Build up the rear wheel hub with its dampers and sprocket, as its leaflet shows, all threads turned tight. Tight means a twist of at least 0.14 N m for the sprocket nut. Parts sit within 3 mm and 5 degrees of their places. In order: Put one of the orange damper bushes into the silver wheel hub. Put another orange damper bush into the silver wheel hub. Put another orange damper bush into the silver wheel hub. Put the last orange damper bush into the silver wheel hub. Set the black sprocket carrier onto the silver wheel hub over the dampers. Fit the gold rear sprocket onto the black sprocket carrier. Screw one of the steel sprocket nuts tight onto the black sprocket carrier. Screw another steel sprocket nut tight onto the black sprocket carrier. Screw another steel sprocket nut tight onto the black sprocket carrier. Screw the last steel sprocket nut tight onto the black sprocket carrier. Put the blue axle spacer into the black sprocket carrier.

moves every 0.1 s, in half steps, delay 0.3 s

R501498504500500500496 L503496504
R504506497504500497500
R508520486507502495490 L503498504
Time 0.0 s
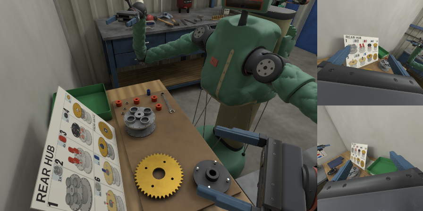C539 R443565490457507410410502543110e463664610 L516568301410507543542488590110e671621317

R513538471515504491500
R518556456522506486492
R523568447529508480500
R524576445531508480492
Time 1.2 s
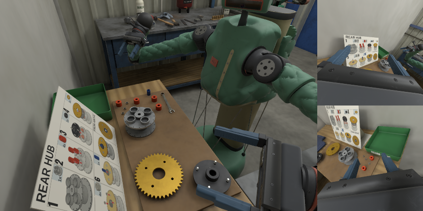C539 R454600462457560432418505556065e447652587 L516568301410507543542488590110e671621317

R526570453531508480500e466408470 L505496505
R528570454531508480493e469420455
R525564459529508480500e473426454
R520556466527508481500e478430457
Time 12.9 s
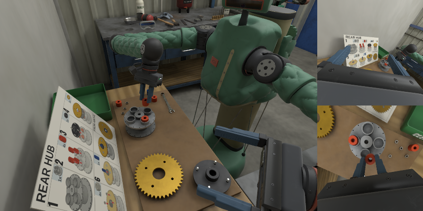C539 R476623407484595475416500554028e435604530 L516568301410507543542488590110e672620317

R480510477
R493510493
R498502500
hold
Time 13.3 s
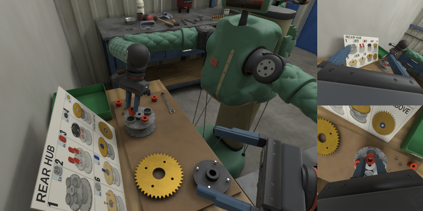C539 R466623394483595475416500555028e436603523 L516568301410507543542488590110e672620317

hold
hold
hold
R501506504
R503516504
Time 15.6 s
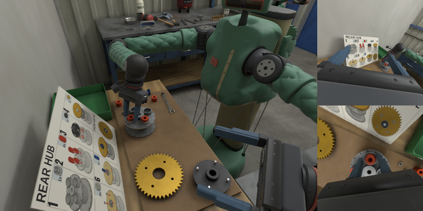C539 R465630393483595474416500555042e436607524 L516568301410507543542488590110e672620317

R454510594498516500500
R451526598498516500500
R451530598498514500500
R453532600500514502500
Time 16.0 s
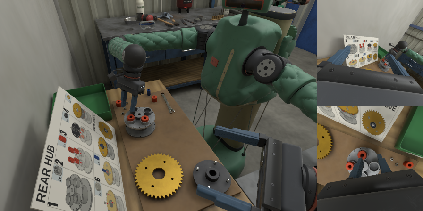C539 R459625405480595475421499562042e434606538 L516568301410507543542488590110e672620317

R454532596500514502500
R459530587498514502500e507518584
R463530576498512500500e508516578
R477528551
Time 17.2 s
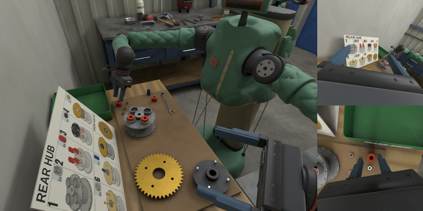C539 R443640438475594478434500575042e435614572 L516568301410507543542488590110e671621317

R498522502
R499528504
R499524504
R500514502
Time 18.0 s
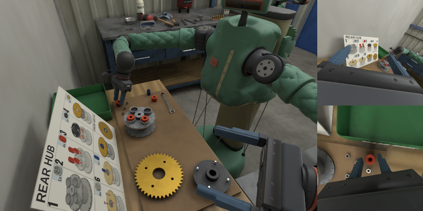C539 R442646438475594478434500575042e435617572 L516568301410507543542488590110e672621317

R501498504500500500460
R502498502
hold
hold
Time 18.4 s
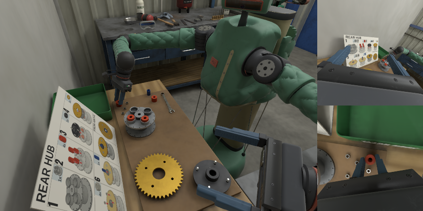C539 R442646438474594477434500575028e435617573 L516568301410507543542488590110e672621317

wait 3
R502480502500498500500
R504460499500494500500
R516434489500490500500
R534420475500488500500
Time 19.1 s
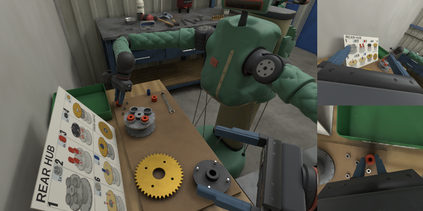C539 R442646438475594478434500575028e435617572 L516568301410507543542488590110e672621317

R555424457500486500500
R573434442500484500500
R584454434500484500500e493476406
R589462431498484500500e497474403
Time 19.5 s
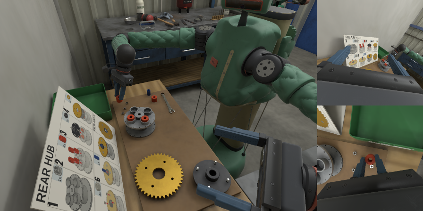C539 R447633434476594476428499570028e434610565 L516568301410507543542488590110e672621317

R591468431498484498500
R591470433500484498500
R587478433500484500500
R575488442500486500500
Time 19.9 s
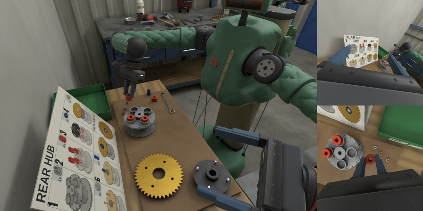C539 R464624420479594473421499561028e433604547 L516568301410507543542488590110e672620317

R546506465
R519520491498496500500
R503518504
hold
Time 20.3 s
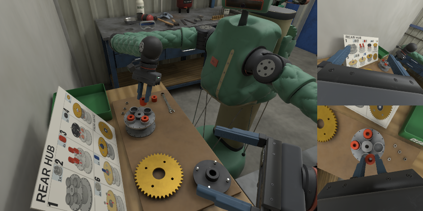C539 R480621406482594472415499553028e435602530 L516568301410507543542488590110e672620317

hold
hold
hold
hold
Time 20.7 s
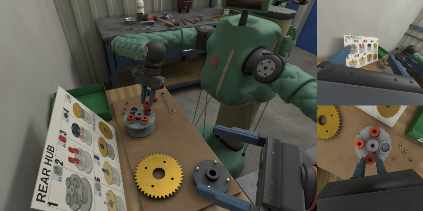C539 R481624406482594471414500552028e435604530 L516568301410507543542488590110e672620317

R501506504
R503516504
R503522504
R501522504
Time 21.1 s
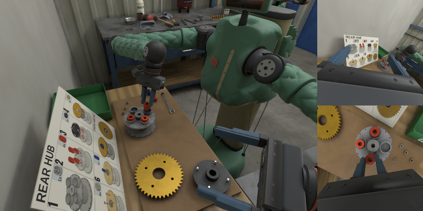C539 R481624406482594471414500552028e435604530 L516568301410507543542488590110e672620317

R500522502
R500522502
R502512502
hold
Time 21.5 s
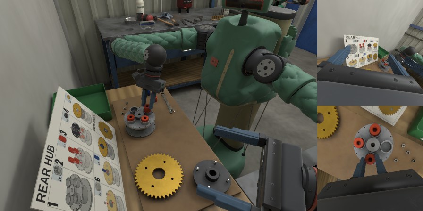C539 R481629406482594471415500552028e434607531 L516568301410507543542488590110e672620317

hold
hold
R500500502500498498514
hold
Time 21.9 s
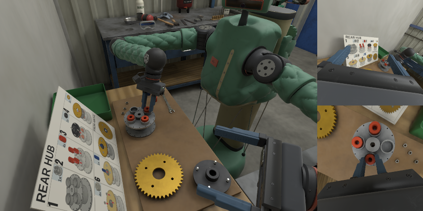C539 R481631406482594471415500552028e434608531 L516568301410507543542488590110e672620317

hold
hold
hold
R503496504
R503488504
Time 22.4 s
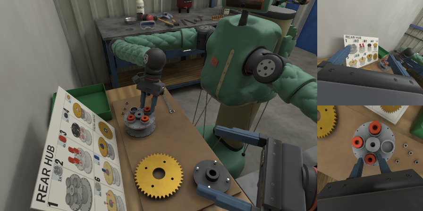C539 R481632406483594471414500551042e434609531 L516568301410507543542488590110e672620317

R501474504
R504470522502502500500
R508480555502506500500
R514498587502508500500
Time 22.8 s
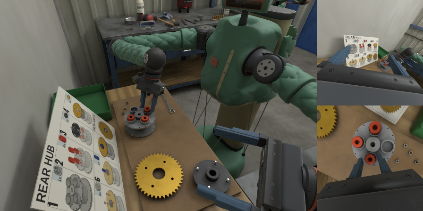C539 R481630406483594471414500551042e434608531 L516568301410507543542488590110e672620317

R515514607502510498500
R516524611504510497500
R516530613504510497500
R517532605504508497500
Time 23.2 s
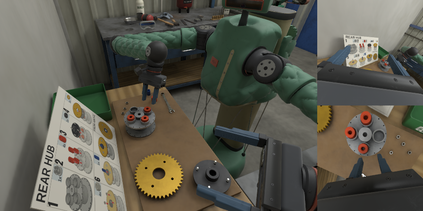C539 R484629421482594473417500556042e433607542 L516568301410507543542488590110e672620317

R516530597504508497500e504518579
R512530575504506499500e503514562
R508528541
R503522516
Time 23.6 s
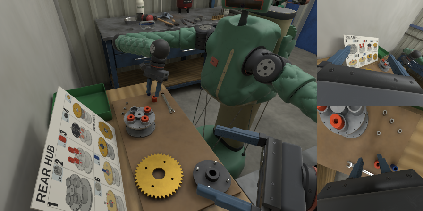C539 R487635442482595476421500561042e434611560 L516568301410507543542488590110e672620317

R501510504
hold
hold
hold
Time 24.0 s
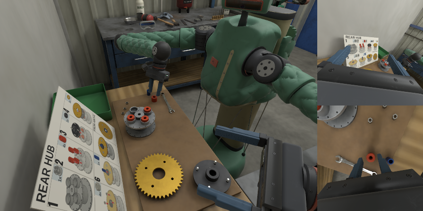C539 R488640447481596477421500562042e434614565 L516568301410507543542488590110e671621317

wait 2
R500510502
R500522502
R500528502
R500524502
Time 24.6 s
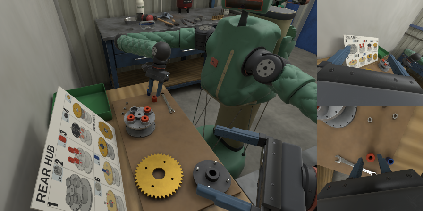C539 R488640447481596477421500562042e434614565 L516568301410507543542488590110e671621317

R502514502
hold
hold
R501498504500500500460
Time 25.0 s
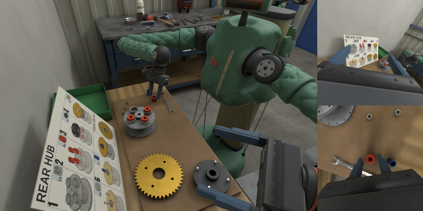C539 R487646447481596477421500562042e434617566 L516568301410507543542488590110e671621317

R501498504500500500460
R500498502500500500460
hold
R500498502500500500490
R501498504500500500490
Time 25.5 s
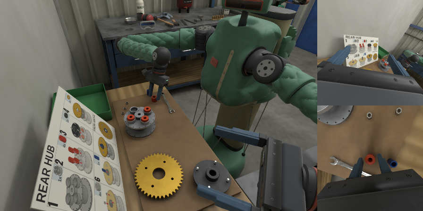C539 R488646447481596477421499562031e434617566 L516568301410507543542488590110e671621317

R501498504500500500490
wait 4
R500484500
R497468496
R491450481
R481442463500498500500
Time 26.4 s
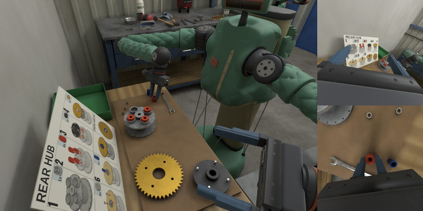C539 R488646447482596477421499562028e434617566 L516568301410507543542488590110e671621317

R469442443
R460446426498498500500e495470440
R457456418498498500500
R456460416498496500500
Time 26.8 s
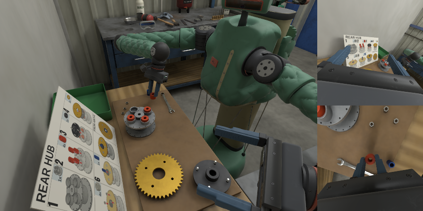C539 R485636442482596477421499561028e433611559 L516568301410507543542488590110e671621317

R454464415
R454464415498498500500
R457468422498498502500
R466474435498498502500
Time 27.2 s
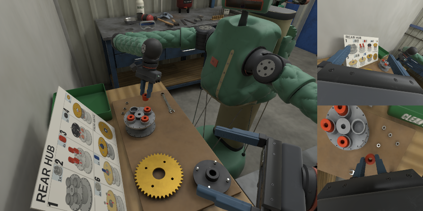C539 R476628424483596477420500559028e433606546 L516568301410507543542488590110e672620317

R476490458
R488504480
R495508497
R500502502
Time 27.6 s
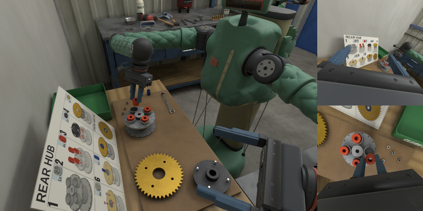C539 R468623409483596477419500558028e434603535 L516568301410507543542488590110e672620317

hold
hold
hold
hold
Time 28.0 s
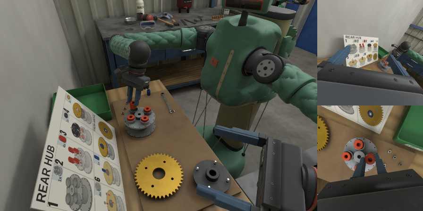C539 R466624407482596476419500558028e434604535 L516568301410507543542488590110e672620317

R501506504
R501516506
R501522506
R501522504
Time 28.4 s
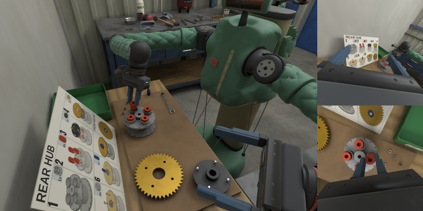C539 R467625407482596476419500558028e434604535 L516568301410507543542488590110e672620317

R500522502
R502520502
R503512504
hold
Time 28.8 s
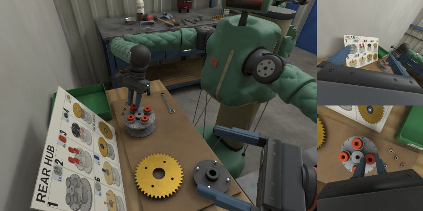C539 R467630408482596476419500558028e434607536 L516568301410507543542488590110e672620317

hold
R500500502500500498514
hold
hold
hold
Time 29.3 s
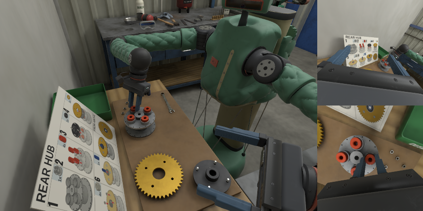C539 R467631408482595476419500558028e434608536 L516568301410507543542488590110e672620317

R501490504 L507504507499498496497
R499474506 L511520516498494488500e517486505
R489464518500498502505 L515530526497490482491e524488508
R474466535498498502500 L516536530498488480500e520504509
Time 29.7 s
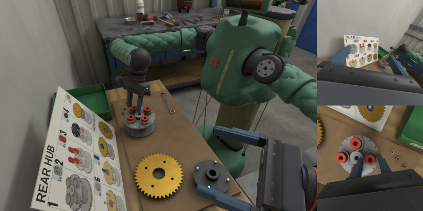C539 R467632408483596476419500558042e434608536 L516568301410507543542488590110e672619317

R462474546 L515536528498486478500e511514506
R450472558496498501506 L516542530498486476495e509520506
R438470572496496503500 L518550533497484472500e514516508
R432466582496496503507 L521556537498482468495e516504507
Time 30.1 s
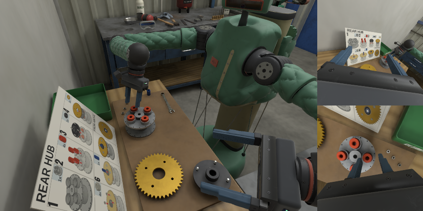C539 R463626412482595475418500558047e433606543 L518575305409519536534484593101e677620319

R432468582496496503500 L524556540498482466500
R445474567496496503500 L524556540496482466494
R462482548 L523558538496482466500
R478488526 L523560538498482466495
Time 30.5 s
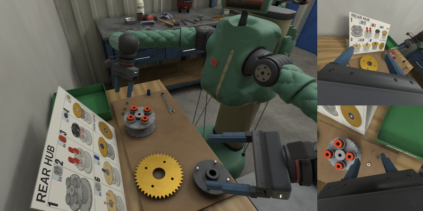C539 R450620426482594473417500556060e433605561 L522586311411538525518480596091e680625321

L523558536498482466500
L523556536496482466494
R501498504 L525556538496482466500
L526554540498482466495
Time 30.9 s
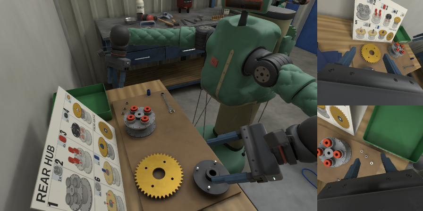C539 R443617434481594471416500554060e434605569 L527598319420558513501480598080e682624322

L526552540498480466500
L525550536496480466495
L524546530496482466500
L521544527498484468496
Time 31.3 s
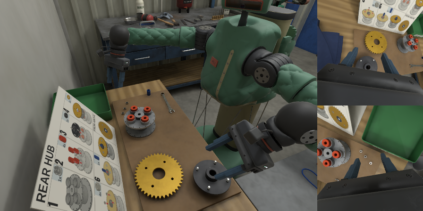C539 R443617435481594471416500555060e434605569 L531611326435576502483483597069e683617322

L519540525499484472500
L518546523497484474500
L518554521497486474500
L515558516498488476500
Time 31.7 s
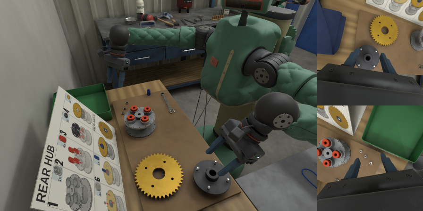C539 R443617435481594471416500555060e434605569 L535621331454588493468491594060e681604320

L510548508499492484500
L505528503499496492500
hold
R502496502
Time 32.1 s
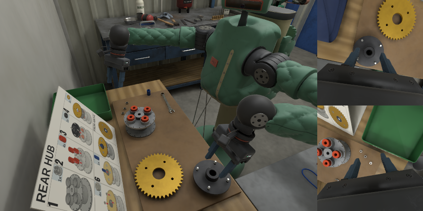C539 R443617435481594471416500555060e434605569 L538632335470595487458499591060e678592319

L501496504500500500500
L501496504
hold
hold
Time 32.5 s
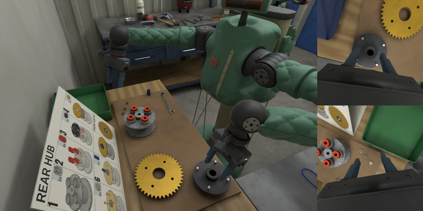C539 R443617435481594471416500555060e434605569 L539635335472595487457500590060e678590319

L502496502
hold
L505494503
L505492503
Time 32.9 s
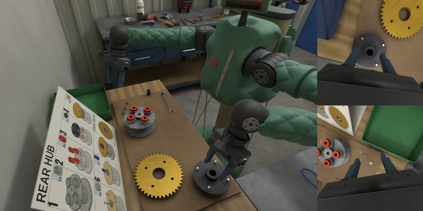C539 R443617435481594471416500555060e434605569 L538635335473595487457500590060e677590319

L503494504
hold
hold
L501512504
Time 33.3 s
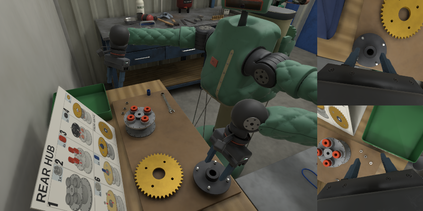C539 R443617435481594471416500555060e434605569 L539635335473595487457500590060e678591319

L499528504
L500534502
L502530502
L503518504
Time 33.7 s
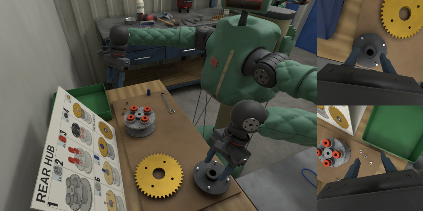C539 R443617435481594471416500555060e434605569 L538638335473595487457500590060e677591319

hold
hold
L502496502500500500460
L502498502500500500460
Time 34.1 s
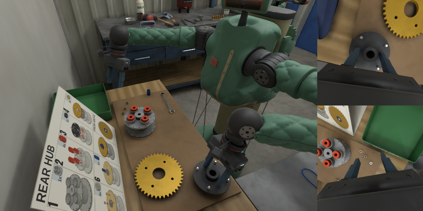C539 R443617434481594471416500555060e434605569 L538642335473595487457500590060e678592319

L502498502500500500460
L502496502500500500460
L502496502500500500490
L502496502500500500490
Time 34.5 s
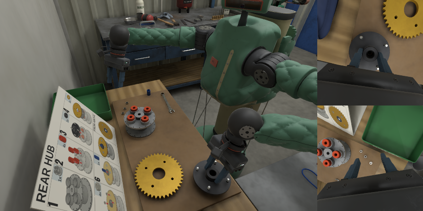C539 R443617435481594471416500555060e434605569 L538642335473595487457500590043e678592319

L503496504500500500490
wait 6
L500480502500498500500e491478497
L499462504
L488438514500494500500
L477422529500492500500
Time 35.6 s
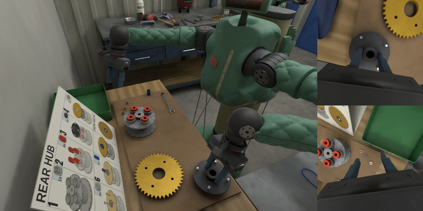C539 R443617435481594471416500555060e434605569 L538642335473595487457500590043e677592319

L458424546498492500500
L442440561498492500500e414350510
L432458573500490500500
L425470579500490502500
